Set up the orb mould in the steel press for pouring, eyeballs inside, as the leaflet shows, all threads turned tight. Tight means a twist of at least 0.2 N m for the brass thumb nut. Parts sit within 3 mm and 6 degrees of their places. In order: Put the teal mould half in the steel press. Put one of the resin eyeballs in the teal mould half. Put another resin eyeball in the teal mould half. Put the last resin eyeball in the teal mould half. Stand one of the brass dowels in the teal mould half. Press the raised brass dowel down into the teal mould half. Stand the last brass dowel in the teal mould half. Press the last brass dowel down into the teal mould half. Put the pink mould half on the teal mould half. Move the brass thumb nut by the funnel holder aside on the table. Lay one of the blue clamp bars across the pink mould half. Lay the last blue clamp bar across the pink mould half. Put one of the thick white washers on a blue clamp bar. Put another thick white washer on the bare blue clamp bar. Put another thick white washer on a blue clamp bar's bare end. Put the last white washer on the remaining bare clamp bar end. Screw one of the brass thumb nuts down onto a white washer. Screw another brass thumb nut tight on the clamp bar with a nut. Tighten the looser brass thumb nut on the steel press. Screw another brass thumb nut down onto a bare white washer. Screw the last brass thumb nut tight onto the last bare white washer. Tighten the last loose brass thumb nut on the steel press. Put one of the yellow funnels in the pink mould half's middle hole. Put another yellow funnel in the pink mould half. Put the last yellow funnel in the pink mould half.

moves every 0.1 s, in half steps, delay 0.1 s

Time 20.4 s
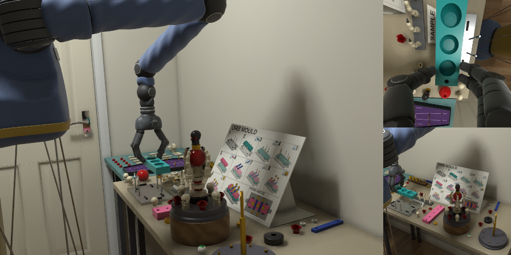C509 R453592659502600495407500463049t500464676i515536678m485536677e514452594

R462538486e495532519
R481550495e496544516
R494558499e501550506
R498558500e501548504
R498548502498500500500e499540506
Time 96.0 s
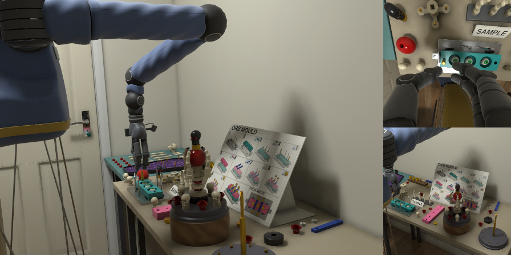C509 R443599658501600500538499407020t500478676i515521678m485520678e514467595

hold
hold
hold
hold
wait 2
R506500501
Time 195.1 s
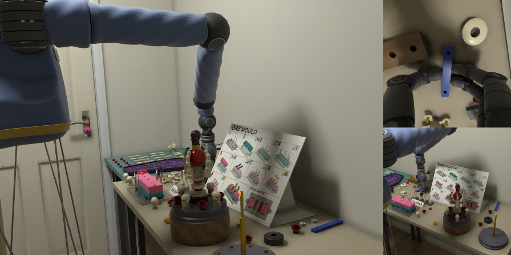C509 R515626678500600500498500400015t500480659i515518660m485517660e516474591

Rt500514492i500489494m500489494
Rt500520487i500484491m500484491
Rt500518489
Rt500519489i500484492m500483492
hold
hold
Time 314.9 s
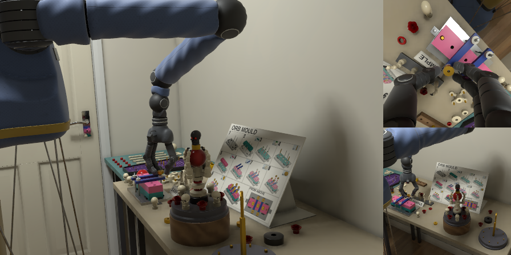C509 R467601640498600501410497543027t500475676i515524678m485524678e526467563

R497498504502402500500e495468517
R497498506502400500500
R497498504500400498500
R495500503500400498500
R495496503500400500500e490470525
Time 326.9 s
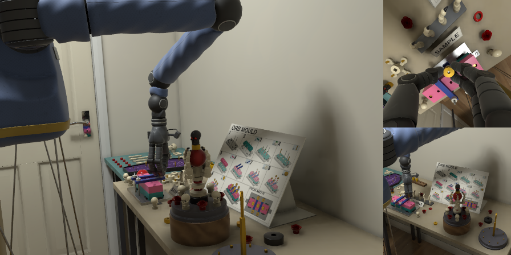C509 R466602641499600498455498411014t500482676i515517677m485519678e524462570

R500498500500604500500
R498498500500602500500e507532471
R498498500500598500500
R498498500498598500500
R498496500498594500500e502514484
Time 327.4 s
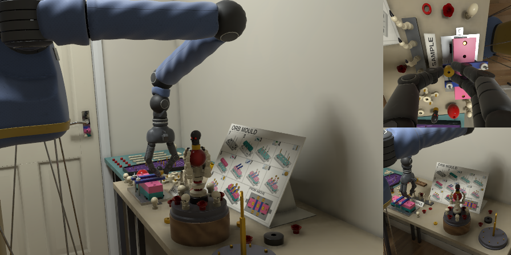C509 R467602640497600500401497484014t500482676i515517678m485518678e526470562

R498496500500592500500e502498488
R498498500500594498500
R496498499500596500500
R496498501498598500500e502524486
R496498501498596500500
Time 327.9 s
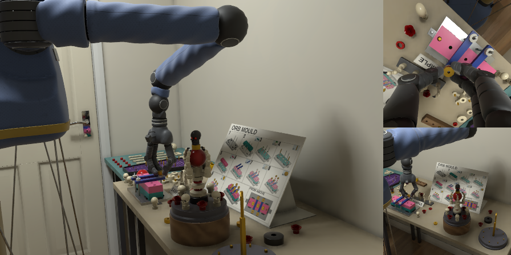C509 R466602640498600502424497565013t500482676i515517678m485518678e526475559

R496498501498596500500
R496496501500596500500e500522488
R496498501500596500500
R495498503500594500500
R495496503498596500500e498520498
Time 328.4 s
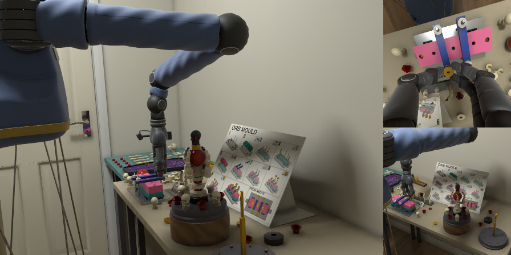C509 R466602639500600503501497600013t500481676i515517678m485517678e526480557

R495498503498586498500e498500510
R497498504498568498500e499472520
R497496504500546500500t500506498i500496499m500496498e500472510
R498496502500524500500t500501500i500499500m500499500
R498498500500510500500t500499500i500502500m500502500
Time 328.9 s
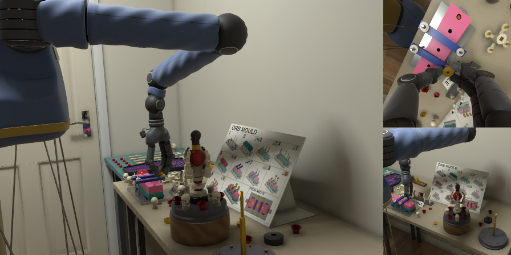C509 R465602640502600502564498577014t500480676i515516677m485517678e526479560

Rt500498500i500503500m500503500
R498498502t500497500i500504500m500504500
Ri500504500
Rt500498499
R498498500500490500500i500502500m500502500
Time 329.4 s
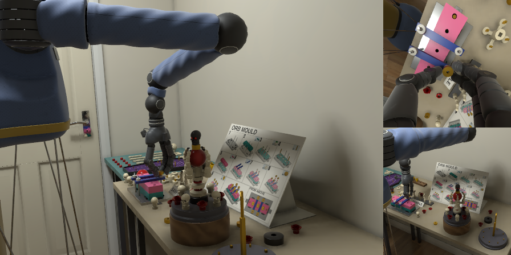C509 R465602640502600502568498574022t500477677i515521678m485521678e526479560

R498498500500468500500t500499500i500502500
R498498500500444500500e503486494
R500496500500422500500t500499501m500501500
R500494500502408500500e503472492
R500494500502406500500
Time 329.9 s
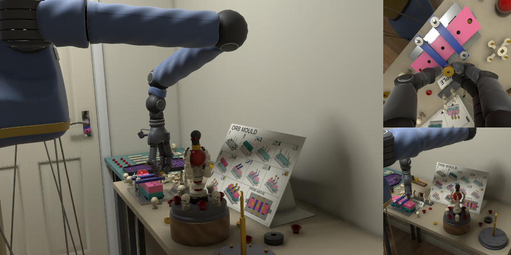C509 R466602640500600502527498596025t500475677i515523678m485523678e526475560

R502496500500406498500
R502498502500406498500e502478502
R501498504500406500500
R500498502500404500500e501476504
R500498502500402500500
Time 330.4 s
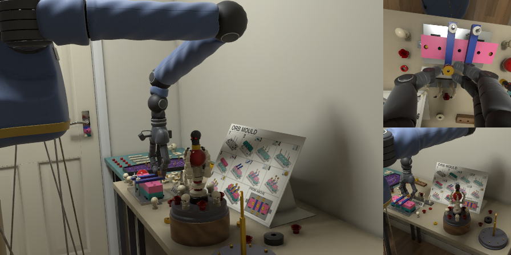C509 R467601640499600502451498587026t500475677i515523678m485523678e526470561

R499496504502402500500e496472514
R497498504500402500500
R497498506500400500500
R497498504500398500500e495472517
R497498504502400500500
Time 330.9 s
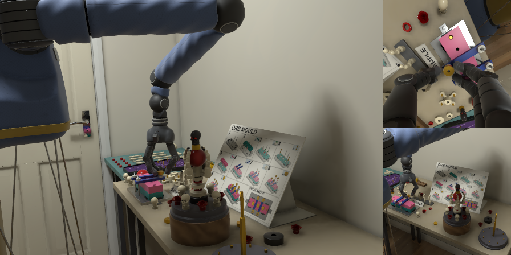C509 R467601640498600500401498515026t500475677i515523678m485523678e525462566

R497496506502400500500e493466521
R495498503500398500500
R495498503500396500500
R495498503500398500500e487468530
R495498503502396500500
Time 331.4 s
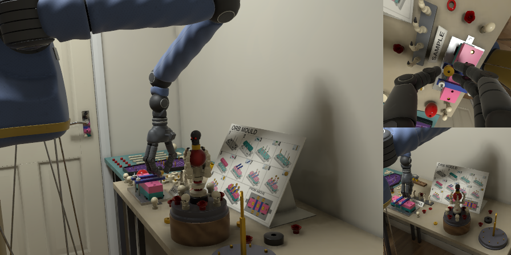C509 R467601641498600498429497430026t500475677i515523678m485523678e522454573

R494498501502396498500
R494498501502396500500e486466526
R494498501500398500500
R494496501500396500500
R494498499500396500500
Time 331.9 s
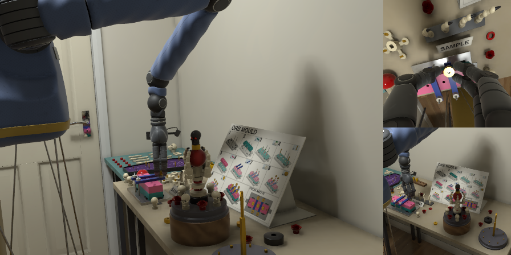C509 R466601641500600497516497401026t500475677i515523678m485523678e518445582

R496496497502396500500e485468518
R494498497502398500500
R496498499502398500500
R496498499500400500500e485472520
R496500497500400500500
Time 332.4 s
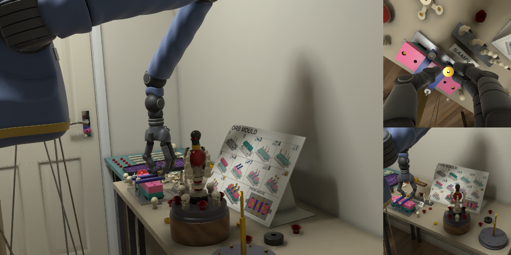C509 R465601641502600499590498456026t500475677i515523678m485523678e514437588

R496500497500402500500t500502500i500499500m500499500
R498500498502418500500t500505500i500496500m500495500e503500490
R500498498502436500500t500505500e516516474
R498498498500460500500t500505500i500496500m500495500
R498498500500480500500t500505500i500496500m500495500
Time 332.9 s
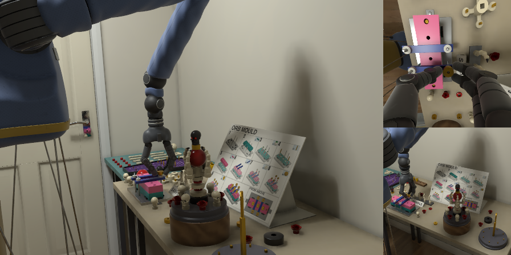C509 R465602640502600501595497533019t500479677i515521678m485520678e513434589

R497500504500496500500t500500499i500496500
R497498504500506500500t500504498i500498499m500498499
R498498502500524500500t500508496i500496498m500496498
R496500501500542500500t500513495i500494497m500493497e517532478
R497500504498566500500t500511496i500495498e530560462
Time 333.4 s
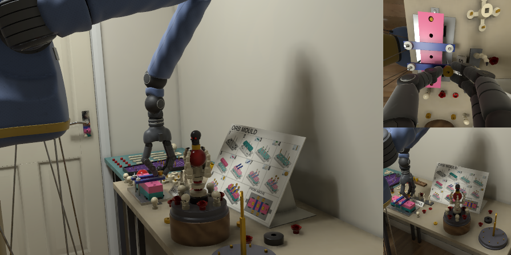C509 R465602640502600501594498534015t500480676i515517677m485518678e513434588

R499498506498586500500
R499498506498596498500t500511496i500494498m500492497
R499498506498598498500
R499498506500600498500
R499498504500602500500
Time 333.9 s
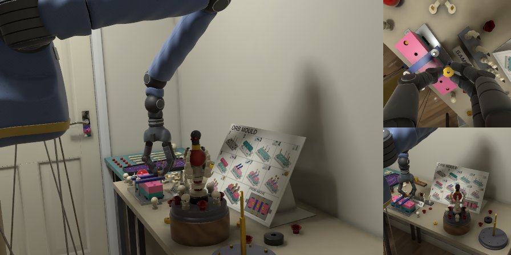C509 R465602641502600499592497460013t500482676i515517677m485517678e519446581

R501498504500604500500e512530477
R501498504498602500500
R501498504498604500500
R502498502498604500500
R502498500500604498500e510530473
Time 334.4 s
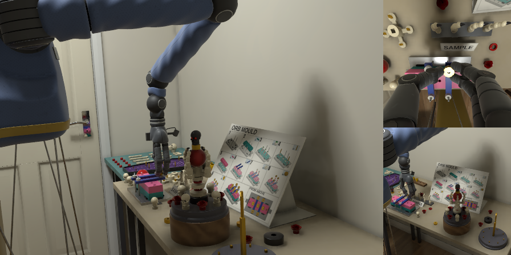C509 R466602641500600497512497401013t500483676i515517677m485518678e522457574

R502498500500604498500
R502498500498604500500
R502498500498602500500
R500498500500604500500e511532469
R500498498500604500500
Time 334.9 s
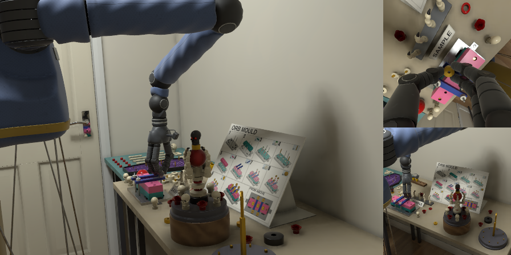C509 R467602641498600498426497433013t500483676i515518677m485518678e525465567

R498496498498600500500
R498498498498598500500t500509497m500490497e506526475
R498498500500596500500
R496498499500594500500
R496498499498592500500e502510490
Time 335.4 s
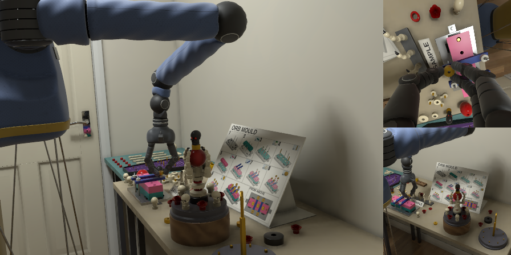C509 R467602640497600500400497508013t500483676i515518677m485517678e526471561

R496498499498594500500e501500496
R496498501498598500500
R496498501500596500500
R496498499500596500500e500526484
R496498501500596500500
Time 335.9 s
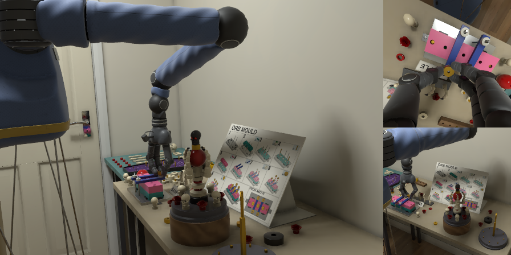C509 R466602640498600502442497582012t500482676i515518677m485516678e526476558

R495498503498596500500
R495498503498594500500e499522496
R495498503500596498500
R495498503500594498500e498516500
R495498503500580500500e501486506
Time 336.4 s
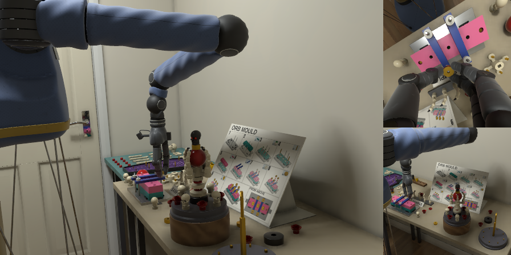C509 R466602639501600502534497594012t500482677i515517677m485516678e526482558

R497498504500560500500t500509496i500495498m500494497e500470514
R497498504500536500500t500504499i500498499m500497499
R498498502500518500500t500499500i500501500m500501500
R498498502500506500500t500498500i500502500m500502500
Rt500497500i500504500m500503500
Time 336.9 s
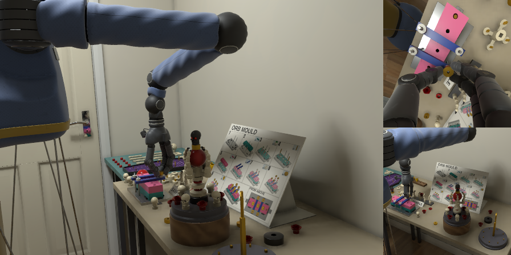C509 R465602640502600502567497574014t500480677i515517677m485517678e526479560

Rt500497500i500505500m500504500
Rt500496499i500505500m500506500
Rt500497500i500503501
hold
R498486500
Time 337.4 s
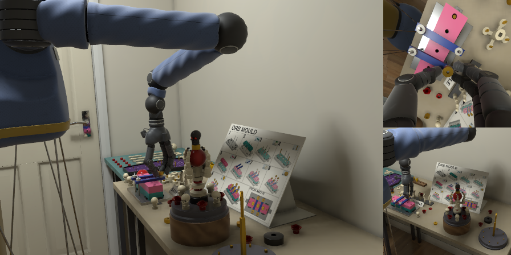C509 R465602640502600502568497574025t500475676i515523677m485522678e526479560

R498474500t500498500i500503500m500503500
R498462500t500498500e503470494
R498458498
R501466478
R504482450
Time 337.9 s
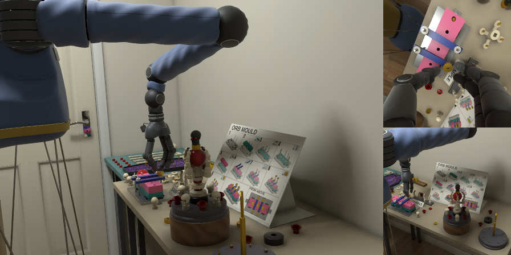C509 R466594639502600502568497574031t500473677i515526678m485526678e527472557

R508496420498498500500
R511506401498496500500e511502403
R510516392498496502500e509504390
R510524392e506512380
R512530395498496500500e500520379
